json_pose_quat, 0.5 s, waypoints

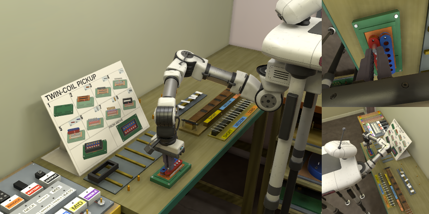R 438 415 63, -1 -17 -99, 100 0 -1, 7. Base. Camera -175 1440 910, 48 -75 -45, -83 -55 3
{"arm": {"position": [0.438, 0.415, 0.063], "rotation": [0.057, 0.704, 0.706, -0.062], "gripper": 0.007}, "base": [0.000, 0.000, 0.000]}

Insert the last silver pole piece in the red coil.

{"arm": {"position": [0.439, 0.417, 0.058], "rotation": [0.063, 0.702, 0.706, -0.064], "gripper": 0.006}}
